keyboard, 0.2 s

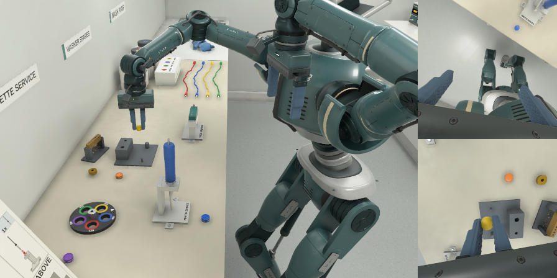R -227 579 1106, 0 100 1, -100 0 -10, 18. L 166 331 753, 0 100 0, -25 0 97, 110. Base. Camera 752, 1 49 87, 100 -1 0

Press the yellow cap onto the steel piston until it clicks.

R> d20 r19 s36 q1 x18
